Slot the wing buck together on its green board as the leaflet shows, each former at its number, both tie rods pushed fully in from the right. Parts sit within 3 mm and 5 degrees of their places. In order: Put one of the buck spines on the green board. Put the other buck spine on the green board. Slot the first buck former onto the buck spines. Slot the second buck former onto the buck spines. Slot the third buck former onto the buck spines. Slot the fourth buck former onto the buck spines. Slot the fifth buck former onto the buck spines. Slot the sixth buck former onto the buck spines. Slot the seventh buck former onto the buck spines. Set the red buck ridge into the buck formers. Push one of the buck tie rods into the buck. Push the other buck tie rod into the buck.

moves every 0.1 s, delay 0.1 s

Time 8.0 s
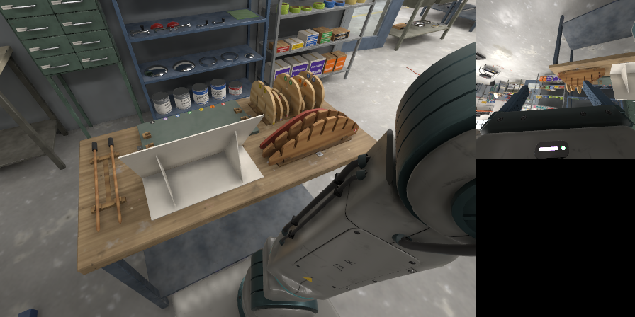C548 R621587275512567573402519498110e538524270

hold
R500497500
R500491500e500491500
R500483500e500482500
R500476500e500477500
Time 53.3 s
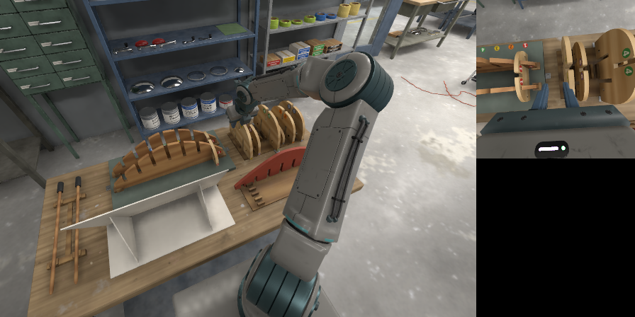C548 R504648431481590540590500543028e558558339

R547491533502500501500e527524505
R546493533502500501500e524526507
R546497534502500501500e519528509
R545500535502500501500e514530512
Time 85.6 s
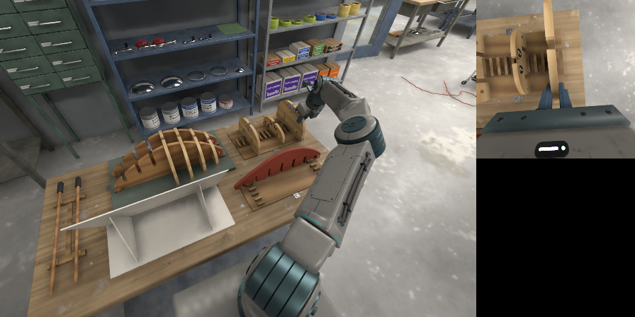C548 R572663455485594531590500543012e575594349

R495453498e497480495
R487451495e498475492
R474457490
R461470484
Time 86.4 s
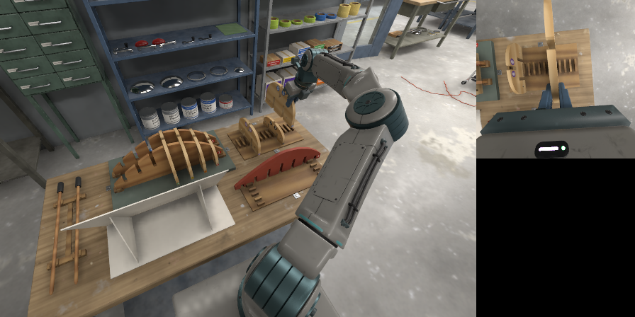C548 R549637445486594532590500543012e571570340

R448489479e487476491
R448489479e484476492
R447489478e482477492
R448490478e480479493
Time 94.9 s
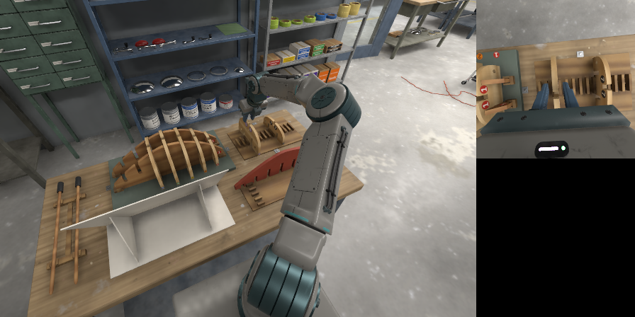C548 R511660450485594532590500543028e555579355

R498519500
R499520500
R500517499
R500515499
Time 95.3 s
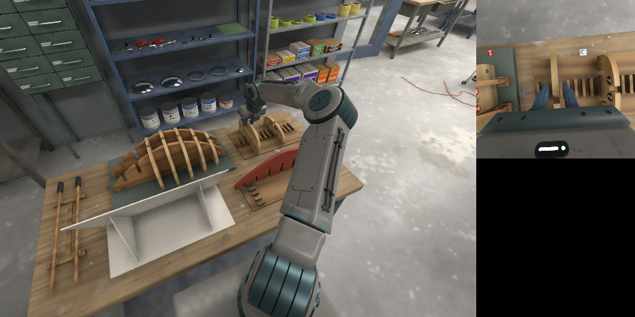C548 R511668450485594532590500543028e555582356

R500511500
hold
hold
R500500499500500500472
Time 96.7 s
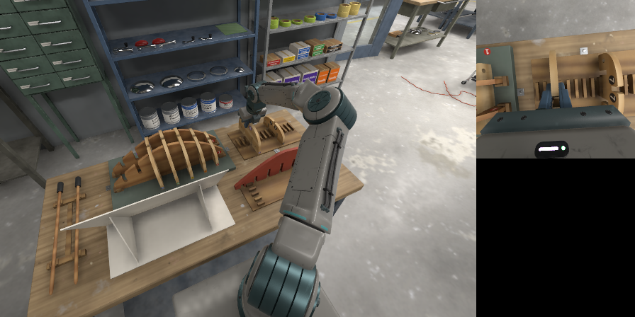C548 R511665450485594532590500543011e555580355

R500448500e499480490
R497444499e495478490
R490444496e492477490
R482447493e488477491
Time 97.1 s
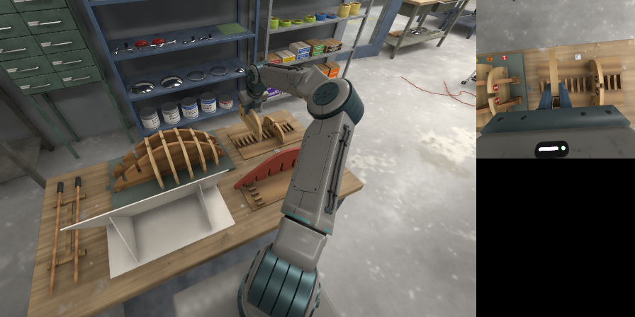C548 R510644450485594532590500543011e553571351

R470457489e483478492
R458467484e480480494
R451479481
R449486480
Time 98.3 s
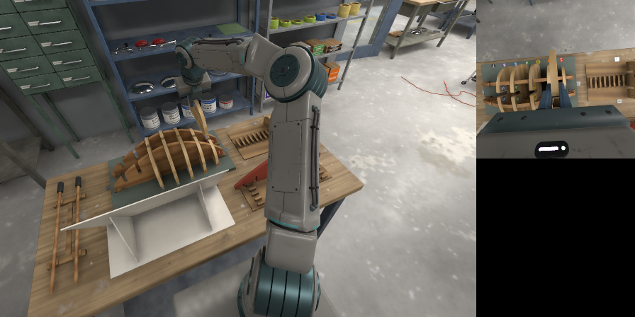C548 R453624425485594532590500543011e523555346

R449502474e469499499
R449502474e468502499
R449501474e467503499
R449502474e465505499
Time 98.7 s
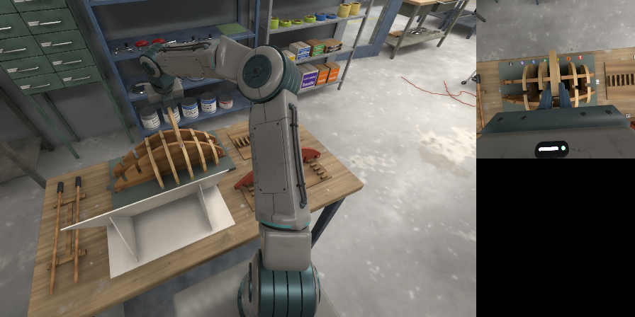C548 R431625414485594531590500543011e510555346

R449501474e464506498
R449503474e463508497
R452505476e464510497
R456509478e466512498
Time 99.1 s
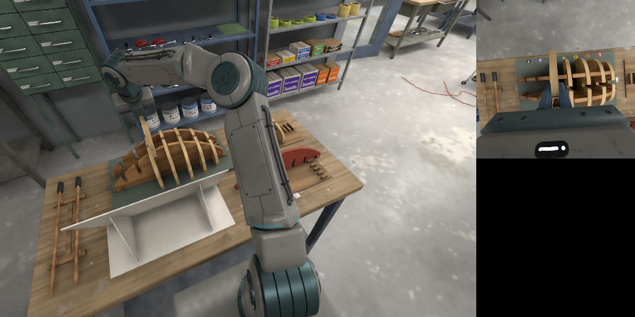C548 R410626403485594531590500543011e495559345

R469519484
R482526491
R494529496
R499525499
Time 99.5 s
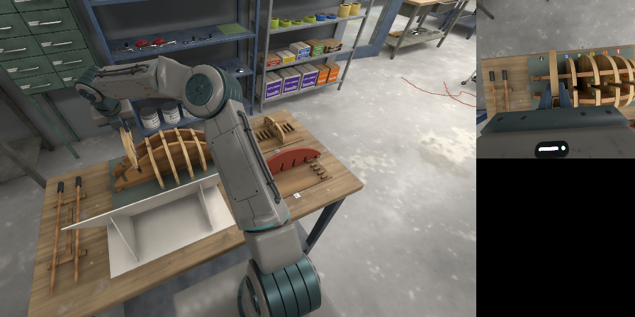C548 R399635398485594532590500543011e487563345

R500515499
hold
R501499500
R501499500
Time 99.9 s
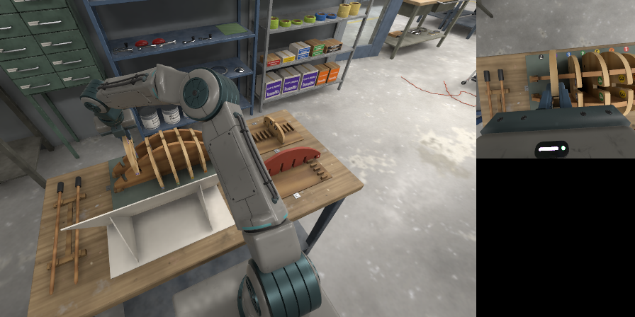C548 R398640397485594531590500543011e487564346

hold
hold
R500506500
R500514500
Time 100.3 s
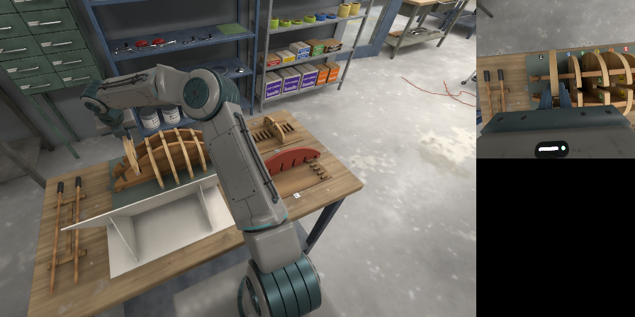C548 R398641397485594532590500543011e486565346

R500522500
R500526499e498511507
R501525499
R501521500
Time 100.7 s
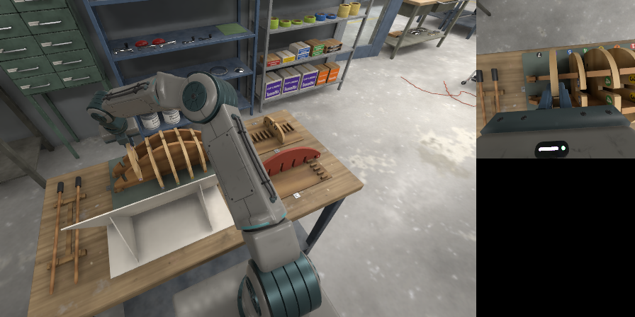C548 R398651397485594532590500543011e486569348

R500517500
R500515499
R500517500
R500522500
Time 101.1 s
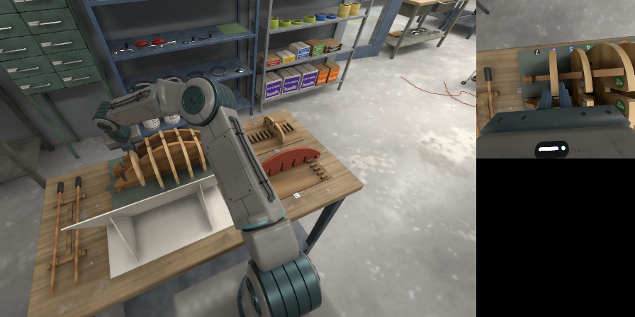C548 R398659397485594532590500543011e484571349

R500523500
R500521500
R500515500
R500511500
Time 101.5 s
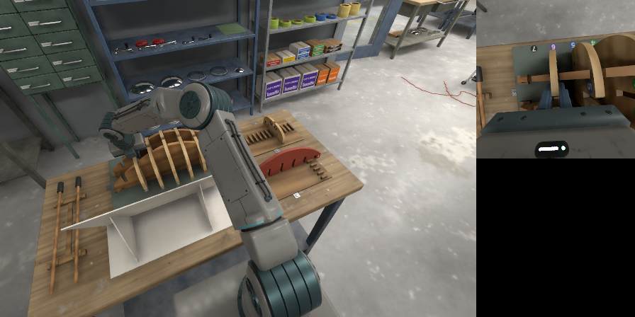C548 R398667397485594531590500543011e482575351

hold
R500502500
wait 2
R500502500499500500516
hold
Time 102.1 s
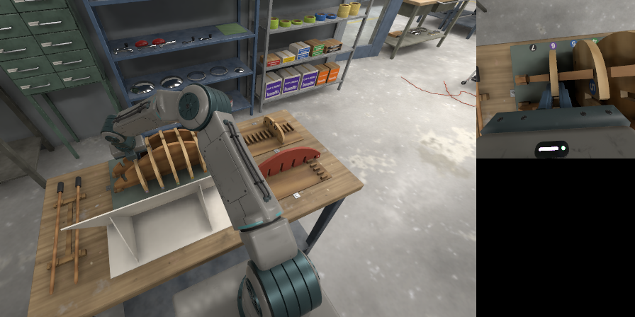C548 R398668397485594532590500543012e482575351

hold
hold
R501494500
R501484500501500500500e505493499
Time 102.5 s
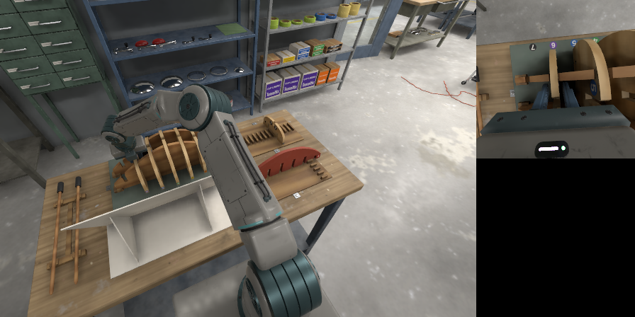C548 R398669397485594531590500543027e482575351

R501470500
R501457500
R508453502
R521456505
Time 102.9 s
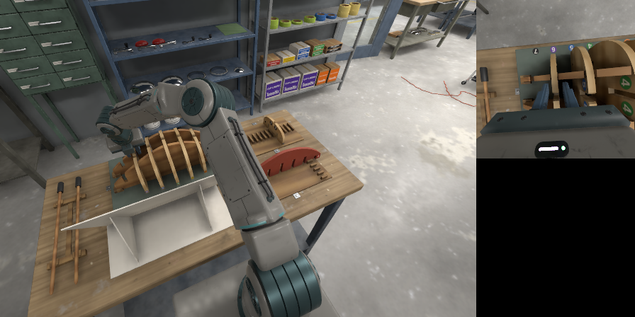C548 R399655397485594532590500543027e486568348

R536468508e533477497
R547483510e540480499
R553494511e541482498
R554498511e540483496
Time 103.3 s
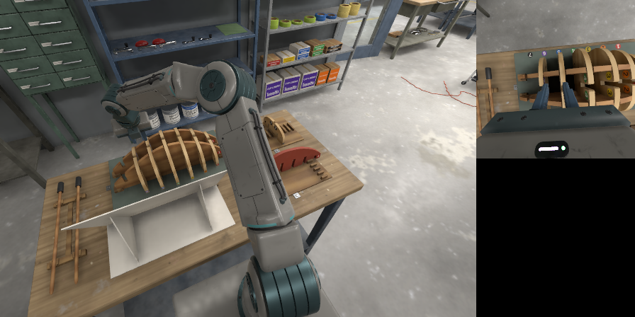C548 R414644401485593532590500543027e501558347

R554498511e540485496
R554499512e539488495
R554500512e538490494
R554501513e536492494
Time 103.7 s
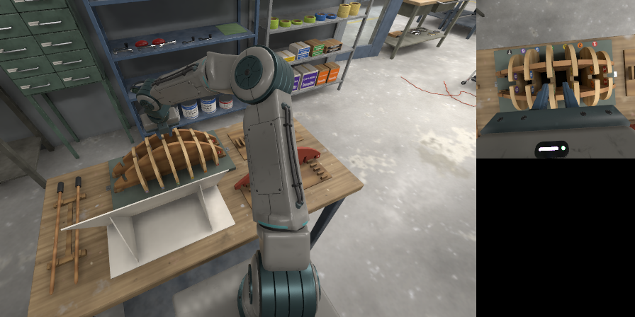C548 R437643405484593532590500543027e518553344

R554501514e535494495
R553502515e535497495
R553503516e534500495
R553504517e533503496
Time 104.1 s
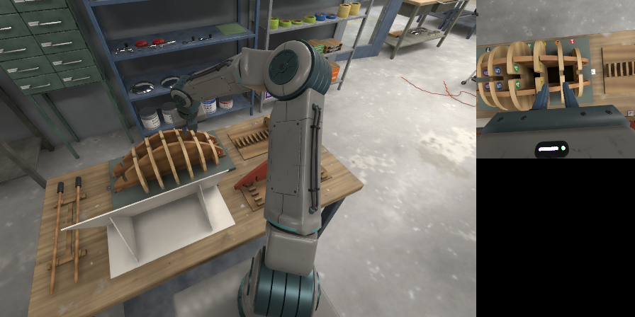C548 R459644411484593532590500543027e533551342

R552505517e532505497
R552505518e531507498
R552506519e530509499
R552506520e530511499
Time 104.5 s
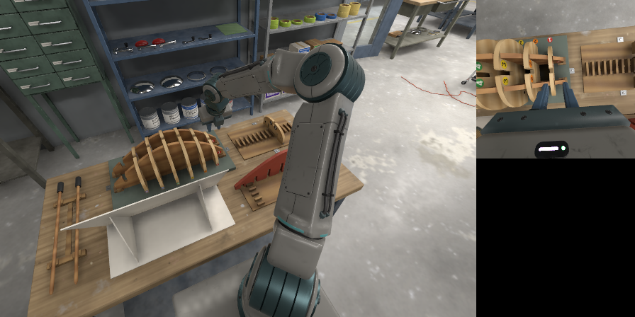C548 R481645419484594532590500543027e546554341

R551507520e529513500
R551506520e528514500
R551507520e527516500
R551507520e526517500
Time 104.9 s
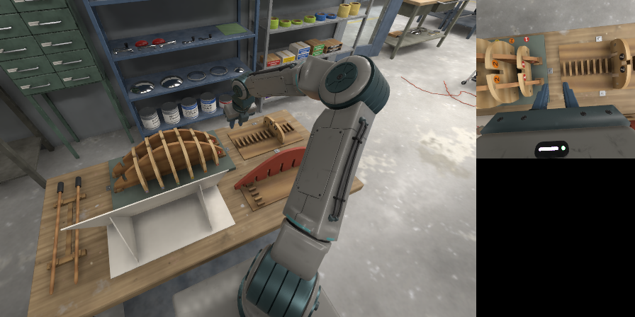C548 R503648427484593532590500543027e558560341

R551507520e524519501
R551506520e523519501
R552507520e522521501
R551506520e520522502
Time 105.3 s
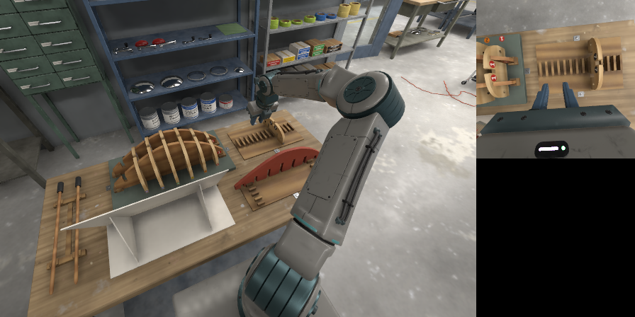C548 R524651436484594532590500543027e568568341

R550510519e518524504
R548515518e515526506
R540525516e512528508
R529533512e509528509
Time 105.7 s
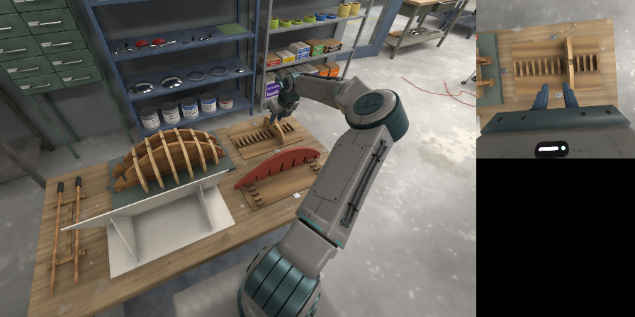C548 R545656444484594532590500543027e575579343

R517535507e506524508
R508531503e503518507
R502521501e501511505
R500510500
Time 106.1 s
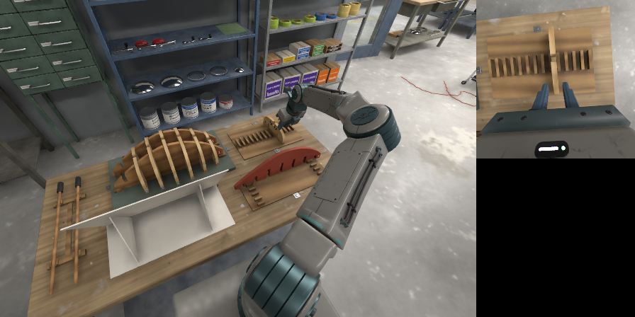C548 R551670447484594532590500543027e577587346

hold
hold
hold
hold
R499508500
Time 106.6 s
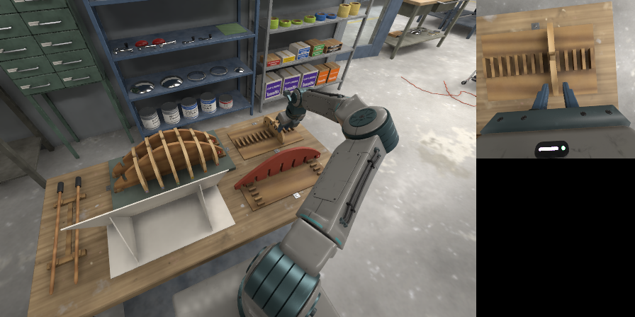C548 R551671446485593532590500543027e577588346

R498517500
R498521500
R499518500
R500516500
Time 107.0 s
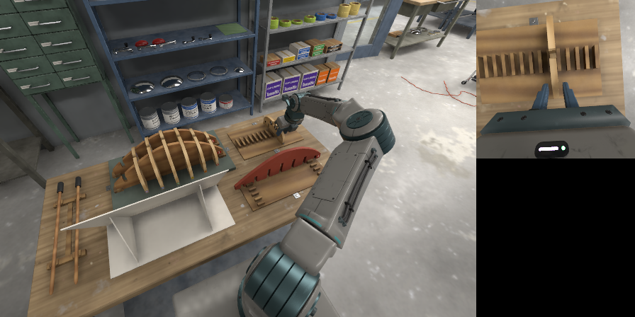C548 R551679446485594532590500543027e577591347

R500514500
hold
R500503500
hold
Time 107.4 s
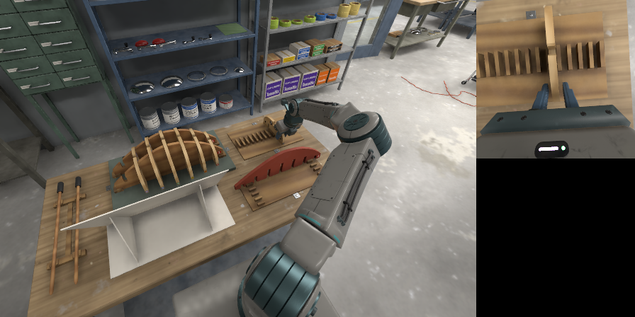C548 R551682447485593532590500543027e576593348

R500500500500500500472
hold
hold
hold
R500495500
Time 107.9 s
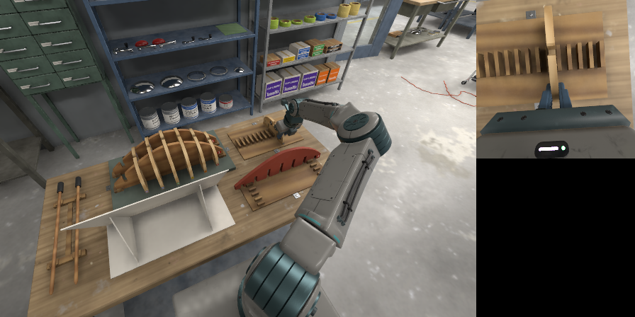C548 R551682447485594532590500543011e576593348

R500486500
R500473500e501487494
R500461499e501482492
R499452499e499477491
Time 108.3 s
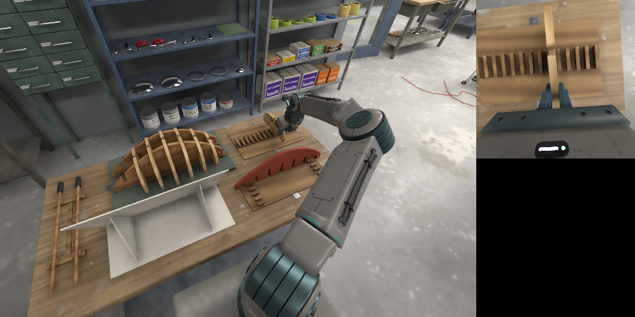C548 R551672446485594532590500543012e577588346

R498446499e496474491
R492445497e494472490
R482448492e492470489
R469459485e490469489
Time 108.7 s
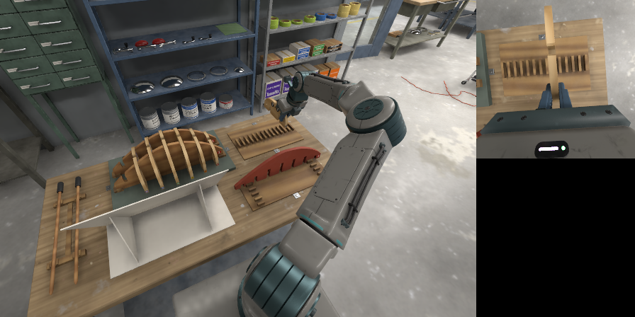C548 R547650445485593532590500543012e574576342

R458473480e488470489
R451485478e485472491
R448491477e483475493
R448493476e481477494
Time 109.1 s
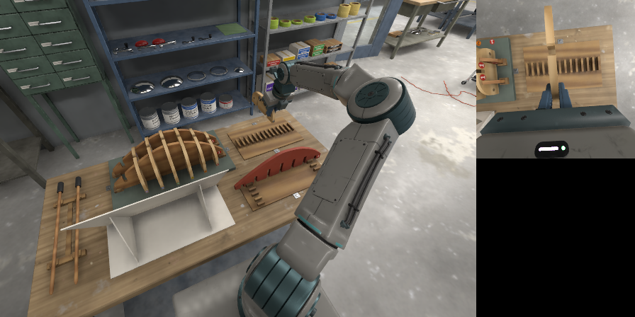C548 R528642436485594532590500543012e568564338

R448494475e479478495
R448494476e478480496
R448495476e476482497
R448495476e474483498
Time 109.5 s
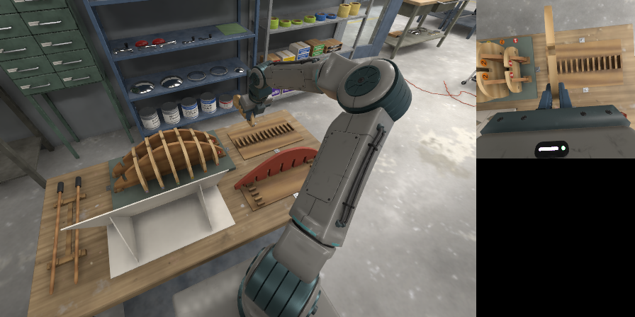C548 R506640426485594532590500543012e559555336

R448495475e473484498
R448495476500500500500e472485499
R448496476e471487500
R448497476e471489500
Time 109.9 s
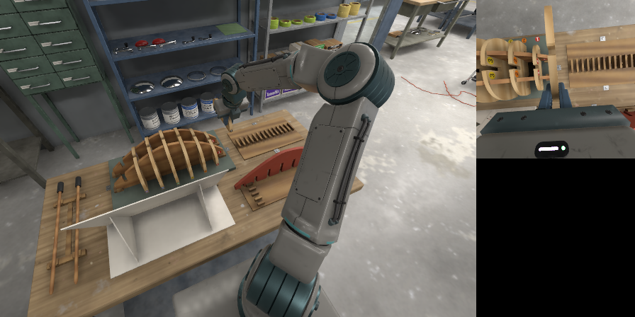C548 R485638416485594532590500543012e547549335

R448497475e470491500
R448497476
R448497476
R448498476
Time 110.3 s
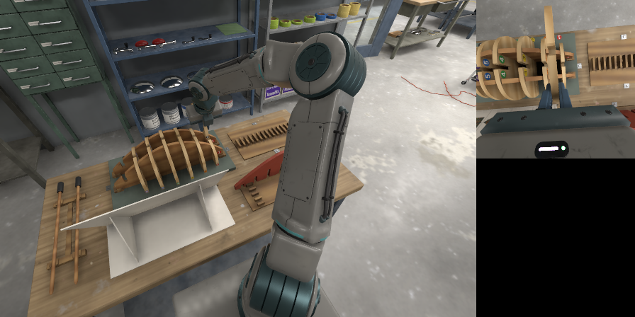C548 R463637405485594532590500543012e533545335

R448498476e469498503
R448499476e469501504
R448499476e468502504
R448499475e466504503
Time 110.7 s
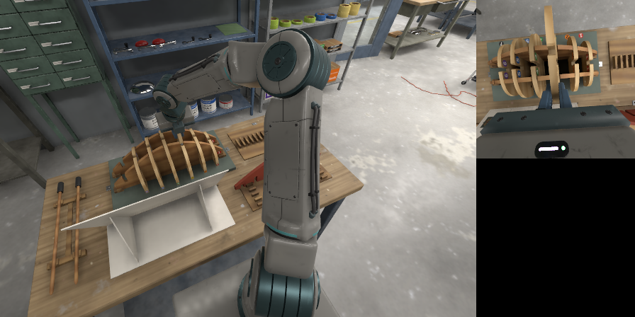C548 R441637395485594531590500543012e520546337

R448499475
R448499475
R448498476
R448499476e463511502
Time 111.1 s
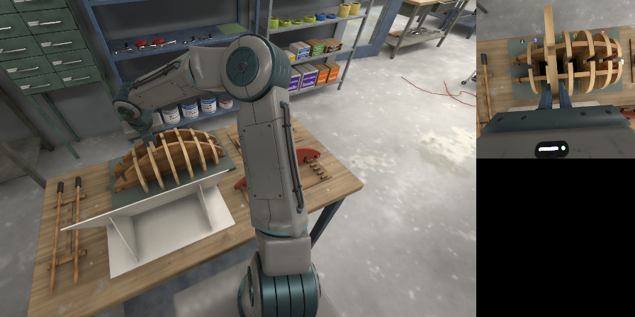C548 R419637385485594531590500543012e504548337

R448501476e463514503
R452506477
R459514480
R469522485
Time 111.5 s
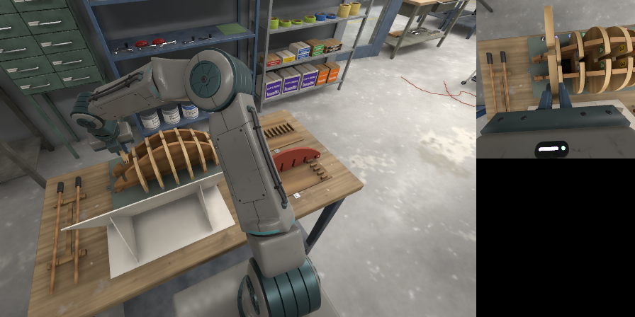C548 R399640375486594531590500543012e489554338

R480528491
R489532495
R495534498e490515508
R499532499
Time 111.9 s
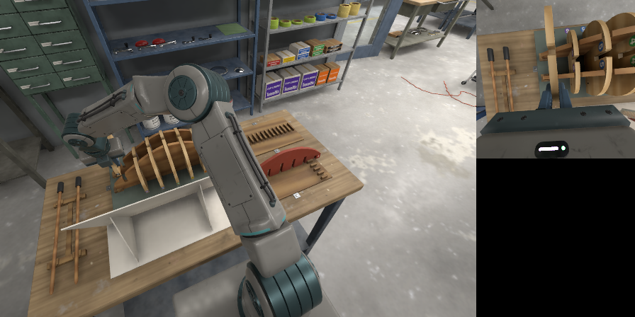C548 R393653373485594532590500543012e481561340

R500529500
R500520499
R500510500
hold
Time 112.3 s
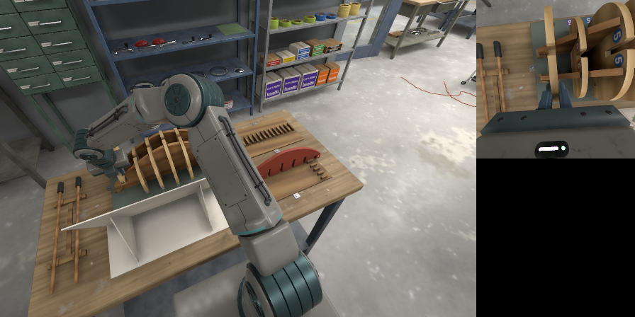C548 R393662372485594531590500543012e479564341

R501499500
hold
R500503500
R501511500
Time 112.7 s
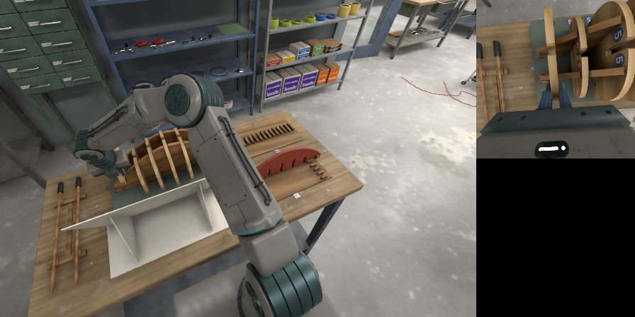C548 R393662372485594531590500543012e479565342

R501518499
R501521499
R500520500
R501518500e497511505
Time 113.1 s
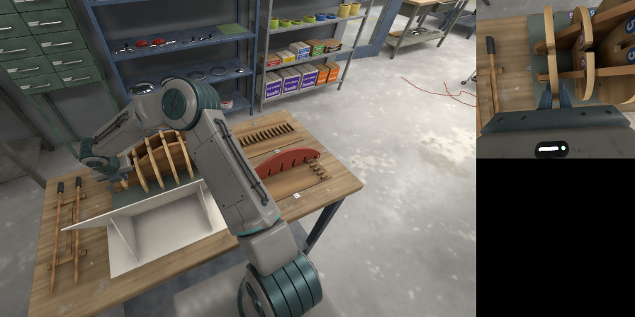C548 R394670372485594531590500543012e476568343

R500517500e497511505
R500520500
R500519500
R500514500
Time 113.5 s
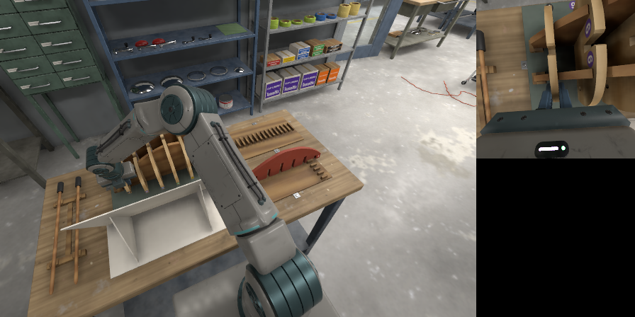C548 R394678372485594531590500543012e474572344

R501508500
hold
hold
hold
